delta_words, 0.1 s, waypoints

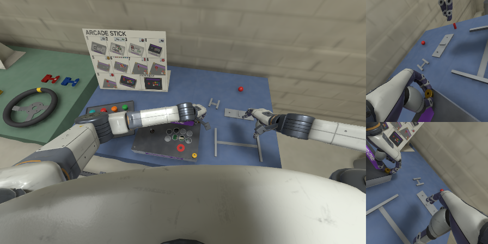R 319 565 282, -1 100 0, -19 0 98, 95, tips 15 -9 124, 23 101 126, 6 102 126, -10 40 66, -21 39 60. L 86 649 357, 0 100 0, -63 0 -78, 17, tips 14 -31 124, 23 -63 124, 7 -63 125, -10 -43 56, -22 -42 51. Base. Head -3 62. Camera 728, 0 88 47, 100 0 0

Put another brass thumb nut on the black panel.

R left 1 up 1 tipaway 0 close 1t500500500i500502500m500499500r500500500l500500499 L right 0 tipaway 0 open 7t500505500i500495501m500495500r500501500l501500500 B500500500 E499500
